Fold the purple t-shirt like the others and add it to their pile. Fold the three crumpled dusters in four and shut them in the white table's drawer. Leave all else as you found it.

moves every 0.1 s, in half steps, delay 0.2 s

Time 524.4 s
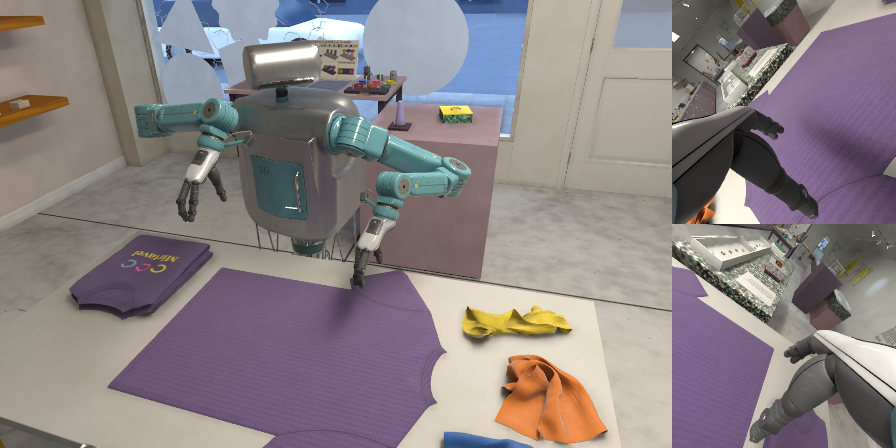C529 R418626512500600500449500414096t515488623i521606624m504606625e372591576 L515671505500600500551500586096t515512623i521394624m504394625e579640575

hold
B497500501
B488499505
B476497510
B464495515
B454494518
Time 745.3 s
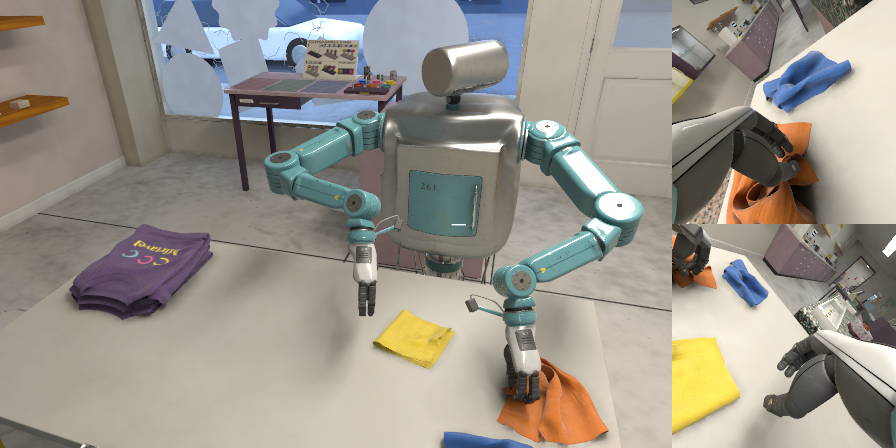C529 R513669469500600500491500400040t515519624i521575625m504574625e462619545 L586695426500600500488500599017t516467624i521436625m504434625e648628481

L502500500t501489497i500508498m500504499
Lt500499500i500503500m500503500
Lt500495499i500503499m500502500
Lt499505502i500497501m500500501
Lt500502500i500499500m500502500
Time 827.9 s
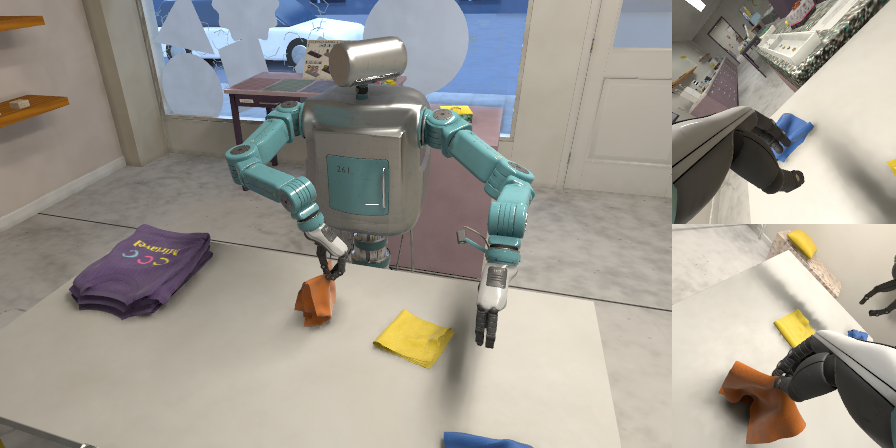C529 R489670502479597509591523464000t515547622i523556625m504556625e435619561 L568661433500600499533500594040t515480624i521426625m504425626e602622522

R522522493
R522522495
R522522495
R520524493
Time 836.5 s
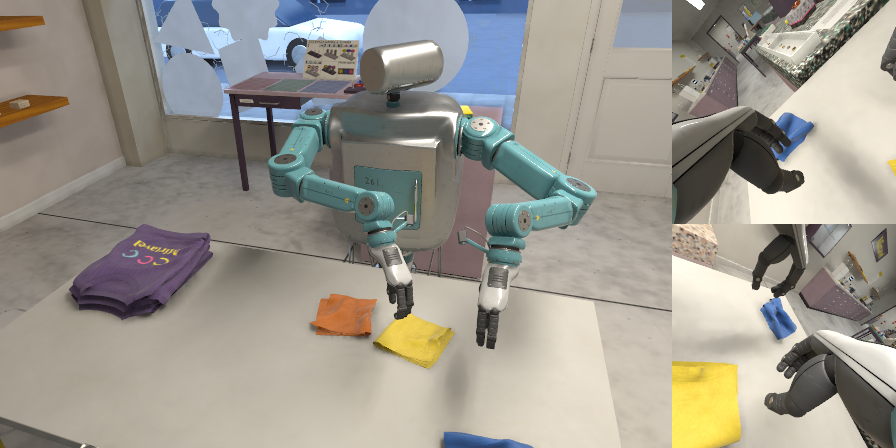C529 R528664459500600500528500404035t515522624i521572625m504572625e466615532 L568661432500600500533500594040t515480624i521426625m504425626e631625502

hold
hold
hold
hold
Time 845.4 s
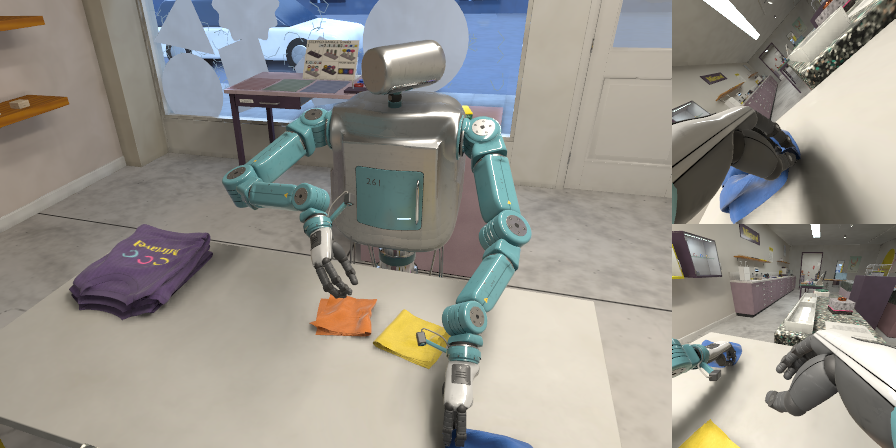C529 R502652463557576470461493408030t515525624i521569625m504570625e433631551 L548696402494594468518533593000t517455622i524443625m504447623e596645499

L504470502
L506468504500502500500
L508470506500504500500
L508470506500504500500
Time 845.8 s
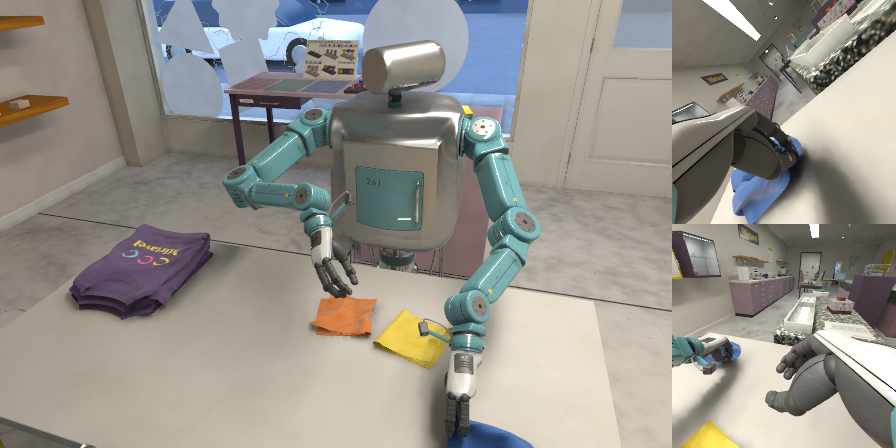C529 R502652463557576469461493408030t515525624i521569625m504570625e433631551 L550689402494594468518533593000t517455622i524443625m504447623e602643498

L508470508
L508470508498502500500
L506472508498504500500
L506482504
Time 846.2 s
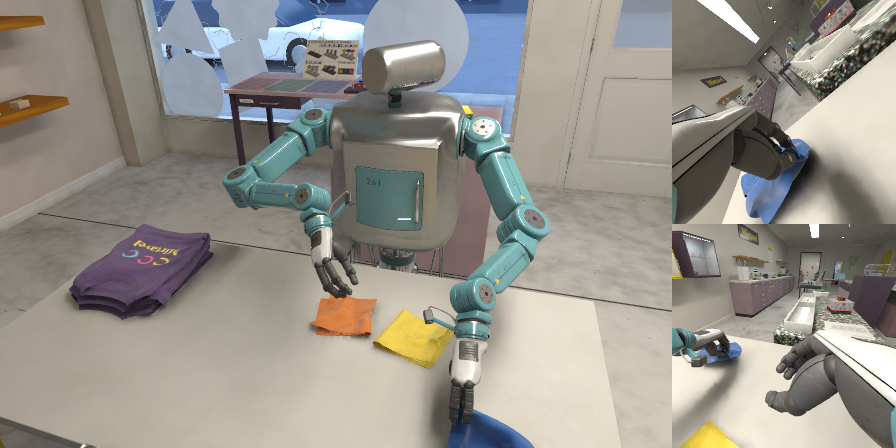C529 R502652463557576469461493408030t515525624i521569625m504570625e433631551 L551683404493594467521533592000t517455622i524443625m504447623e607641498

hold
L500500500
hold
hold
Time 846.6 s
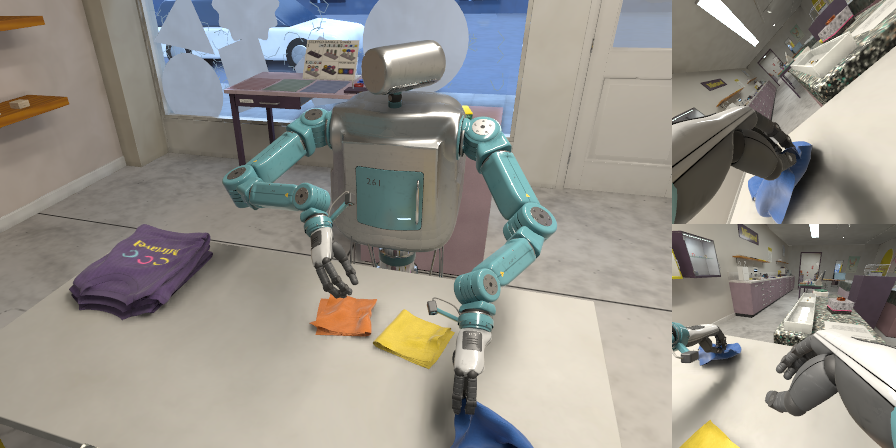C529 R502652463557576469461493408030t515525624i521569625m504570625e433631551 L552680405493594467522534591000t517455622i524443625m504447623e609641498

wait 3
R494500502498498496500 L504468502498500502500
R486502506498498494500 L508436502496502502500
R482502507498500494500 L510422504496502502500
R484502507498500494500 L510424504496502500500
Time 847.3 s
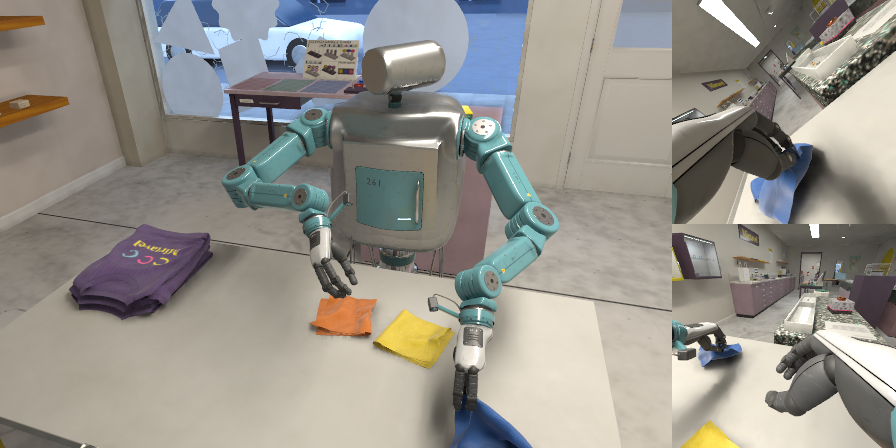C529 R501652463559575469461493408030t515525624i521569625m504570625e432632553 L553673405491593465522536591000t517455622i524443625m504447623e612639498

R484502505498498492500 L510426502496504500500
R482502505500498492500 L508426504496504502500e522468495
R480502505500500492500 L506426506496502502500e520468495
R482502505498500492500e483498517 L504426508494502502500e514470494
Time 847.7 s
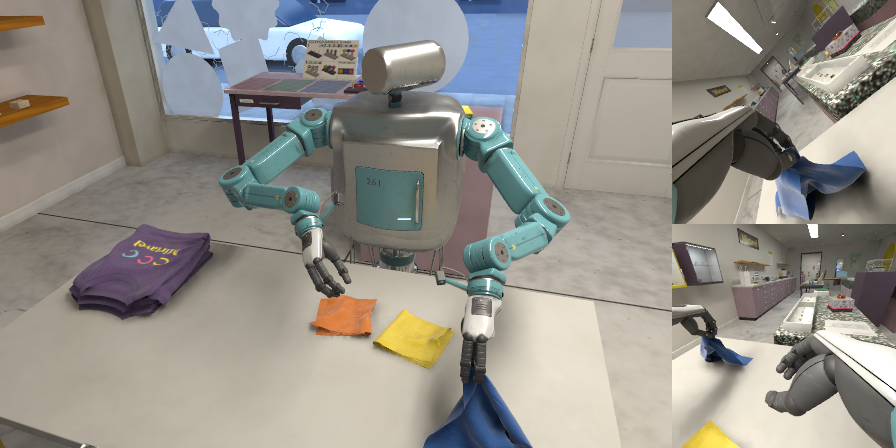C529 R497653465563571469461494408030t515525624i521569625m504570625e429633557 L555657406490592463524539589000t517455622i524443625m504447623e617633497

R480504505498498492500 L496428512494502500500
R478502505498498492500 L485432520494502498500
R474506507498498492500 L479434523494502498500
R474506507498498492500 L477436525494502498500t502475487
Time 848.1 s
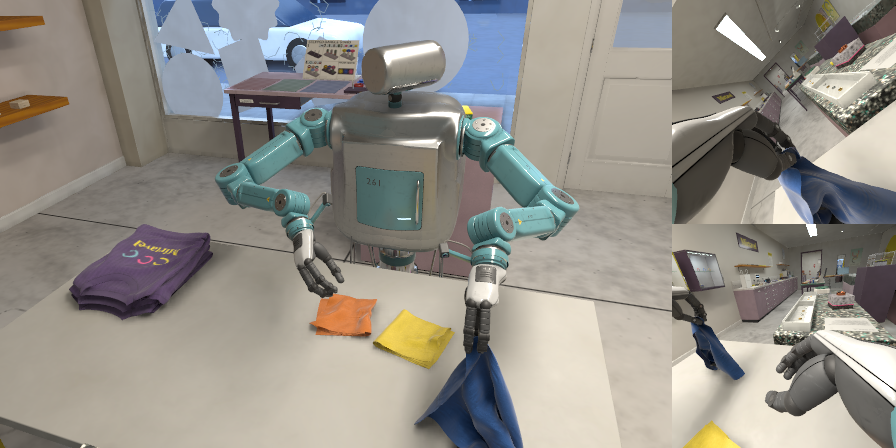C529 R493653466567567469462495408030t515525624i521569625m504570625e425633561 L554642408490591459525542587000t517455622i524443625m504447623e619628495

R474504507498498492500 L477434525494502498500
R474504505498498492500 L477434525494502498500
R474504505498500492500 L477436527494502498500
R474506505500500492500 L475436527494502498500t502475486
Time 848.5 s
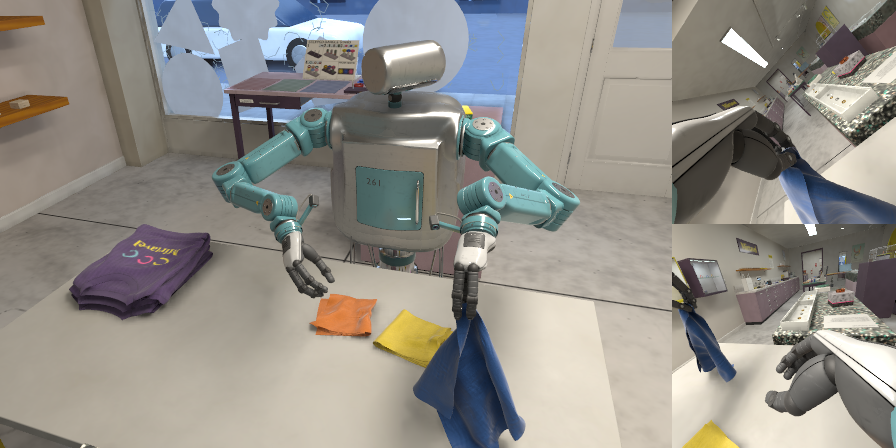C529 R488654467571563469463496407030t515525624i521569625m504570625e423633565 L550629413490589455527546585000t517455622i524443625m504447623e618624494

R476506507500498492500 L475438527494502498500
R474506507498498492500 L471440529494502498500e484470491
R474506507498498490500 L467448537494502498500e482470491
R474504505498498490500 L461456543496502496500
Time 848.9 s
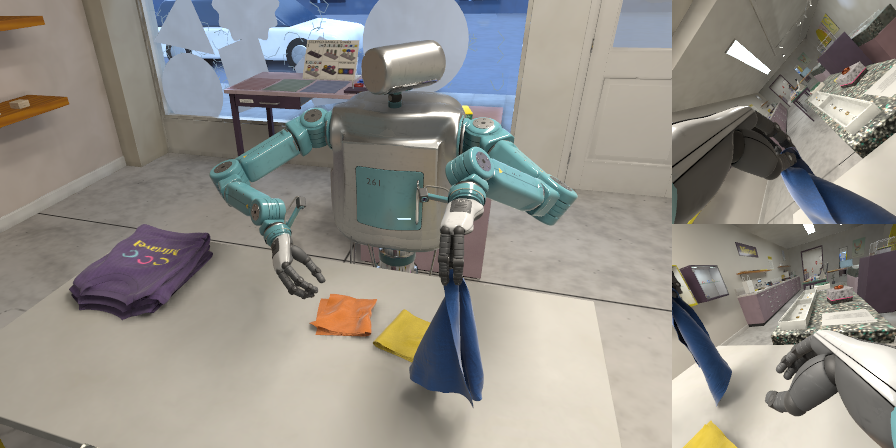C529 R482655469575558469464498407030t515525624i521569625m504570625e419633570 L543614420491587451529549582000t517455622i524443625m504447623e614618492

R474504505498498492500 L456460547498502494500
R474506505498498492500 L454464548498502494500
R476506507498498490500 L452464550496502496500
R474506507496498490500e489490516 L452464550496502496500
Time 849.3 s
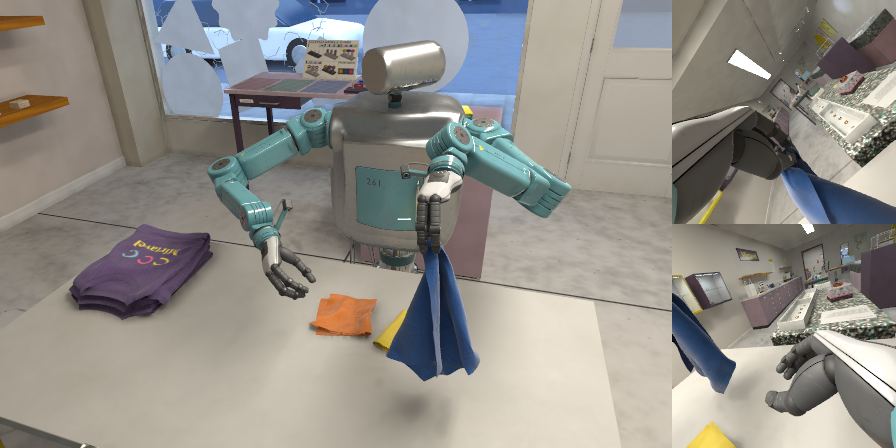C529 R477656470580552470465499406030t515525624i521569625m504570625e417632574 L535605429493586449532550580000t517455622i524443625m504447623e607613490

R474506507496498490500 L452464550496504496500
R474506505498498492500 L454464548496504494500
R476508505500498492500 L454464548
R476506505498498492500 L456466547498502496500
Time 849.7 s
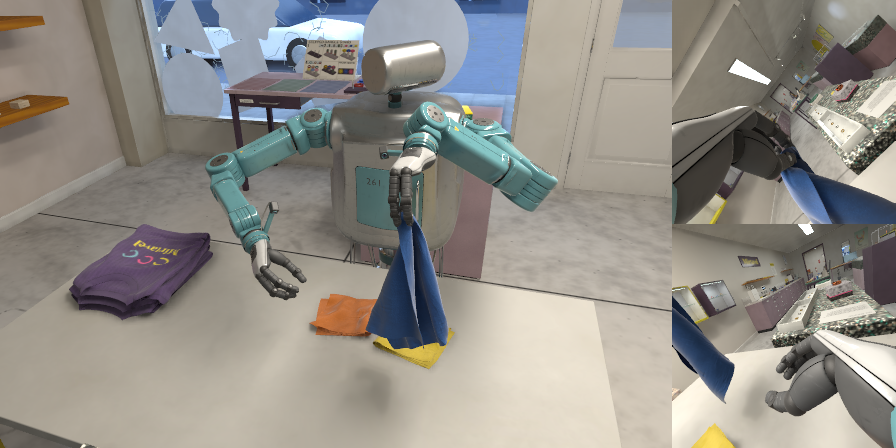C529 R472657471584546470466500406030t515525624i521569625m504570625e415631577 L525597440495584446535552578000t517455622i524443625m504447623e598607489

R484504503498500494500e500506510 L473478529
Re498498502 L492492510498500498500
hold
hold
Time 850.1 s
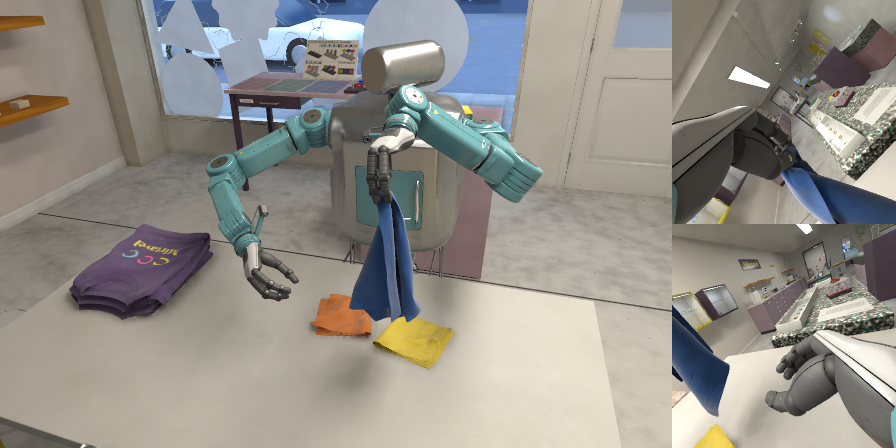C529 R468657472586542470467500406030t515525624i521569625m504570625e415633579 L519592447496584445537552577000t517455622i524443625m504447623e592603490

hold
hold
R500500500 L500500500
hold
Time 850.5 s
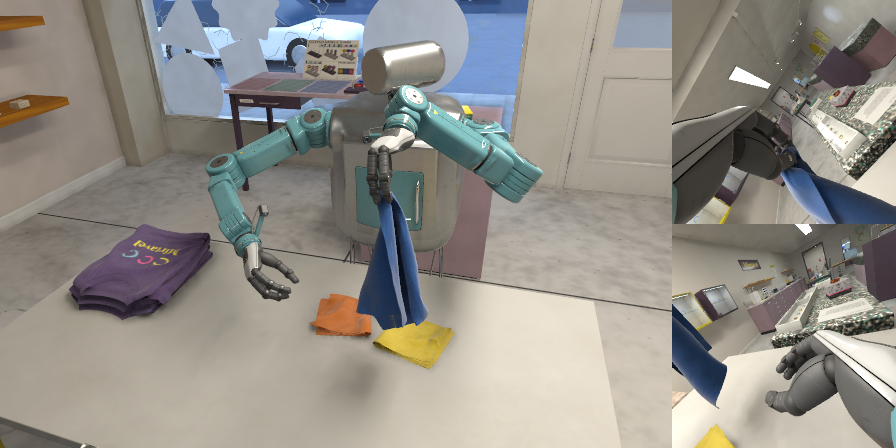C529 R468657472585542470467500406030t515525624i521569625m504570625e415633579 L519593446497583445537552577000t517455622i524443625m504447623e592603490

hold
hold
hold
B500499500
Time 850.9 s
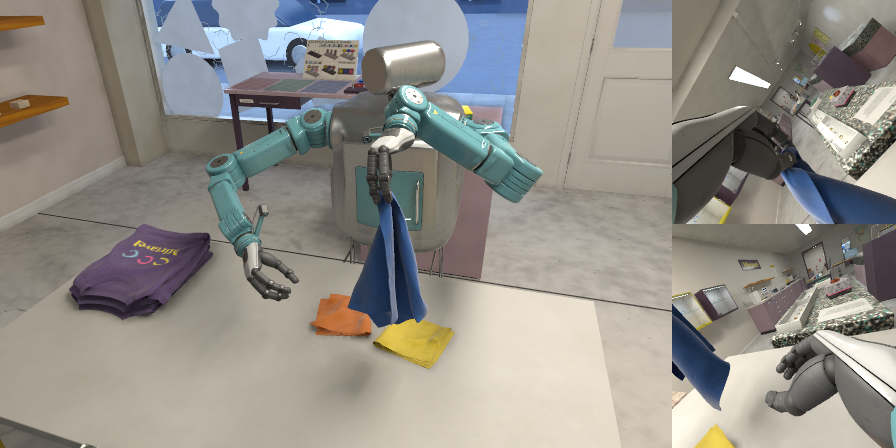C529 R468657472585542470467500406030t515525624i521569625m504570625e415633579 L519593446497583445537552577000t517455622i524443625m504447623e592603490

B498493500
B496482500
B494471500
B491461500
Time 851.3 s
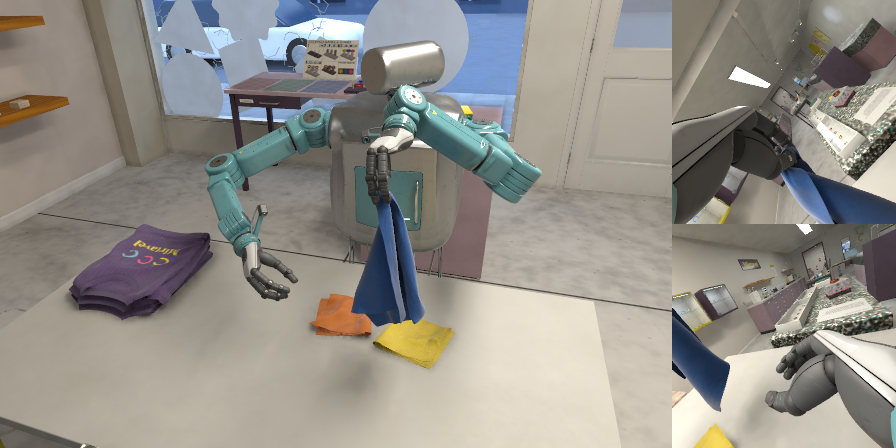C529 R467657473585542470467500406030t515525624i521569625m504570625e414633580 L518593447496584445537552577000t517455622i524443625m504447623e591603490

B489452499
B488446499
B487441500
B486438500
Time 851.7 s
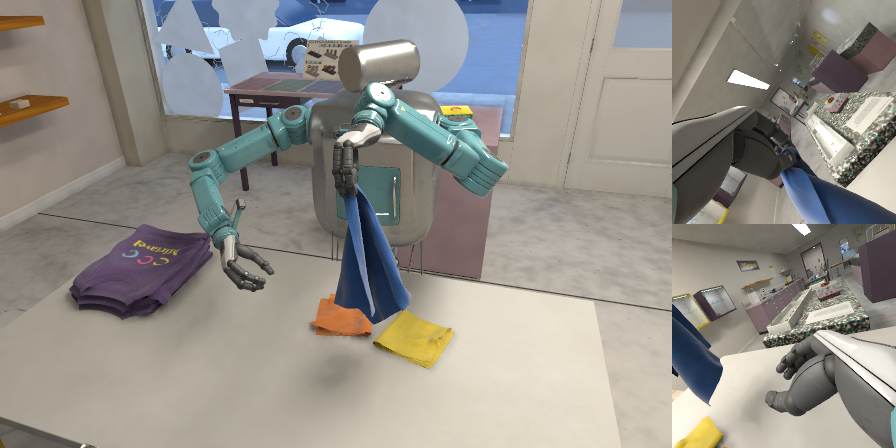C529 R447657485585542470466500406030t515525624i521569625m504570625e394633592 L498593459496583445537552577000t517455622i524443625m504447623e571604503

B486438500
B487440500
B487442500
B488447499
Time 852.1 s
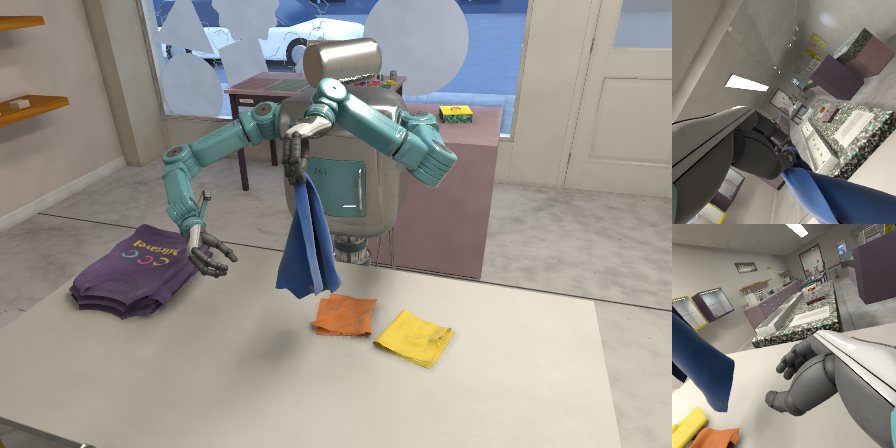C529 R426657498585542470466500406030t515525624i521569625m504570625e375633603 L476593473496583445537552577000t517455622i524443625m504447623e552604514

B490454499
B492463500
B494473500
B496483500
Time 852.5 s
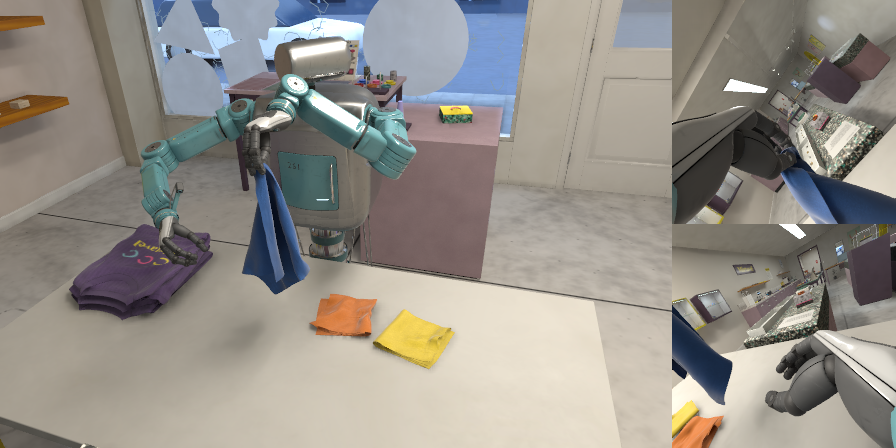C529 R404657512585542469466500406030t515525624i521569625m504570625e351633619 L454593486497583445537552577000t517455622i524443625m504447623e528603529

hold
hold
hold
hold
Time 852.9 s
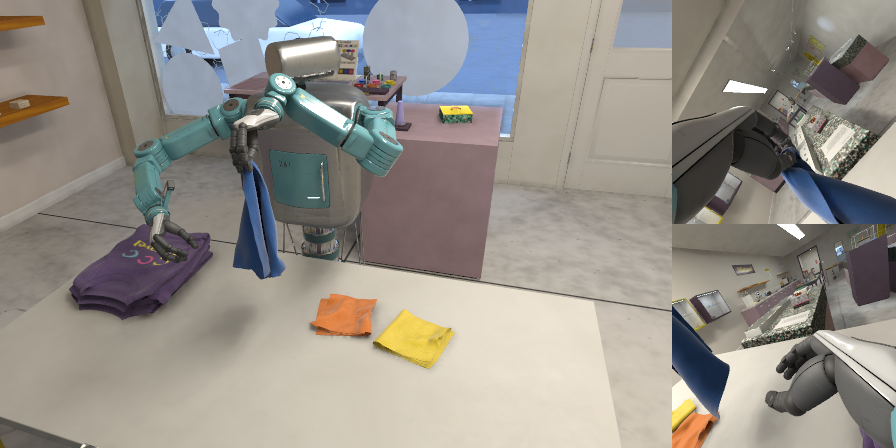C529 R400657514585542469466500406030t515525624i521569625m504570625e347633621 L451593488496583445537552577000t517455622i524443625m504447623e524603531

hold
hold
hold
hold
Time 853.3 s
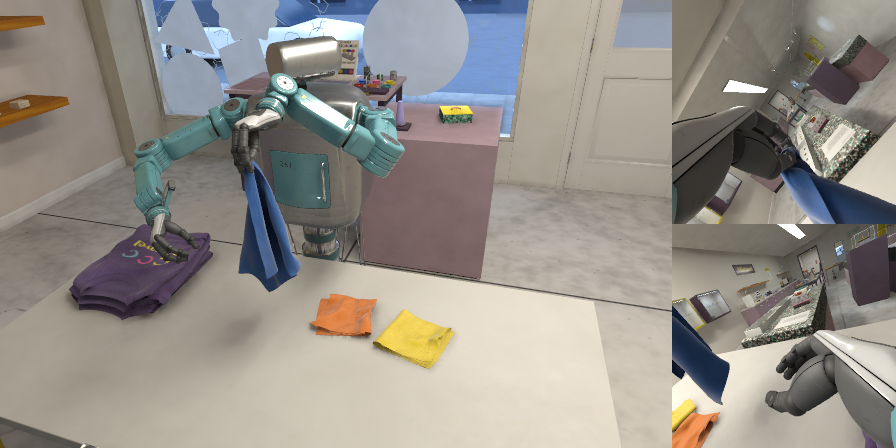C529 R401657514585542469466500406030t515525624i521569625m504570625e347633621 L451593488496583445537552577000t517455622i524443625m504447623e524603531

hold
hold
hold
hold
